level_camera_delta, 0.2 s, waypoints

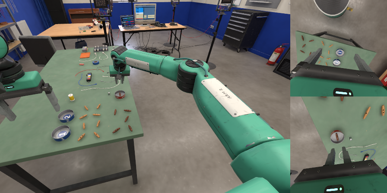R -160 445 701, -17 94 29, -96 -10 -26, 24. L -339 292 288, 0 100 0, -94 0 -33, 110. Camera 573, 0 63 78, 100 0 0

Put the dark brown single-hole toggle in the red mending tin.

done
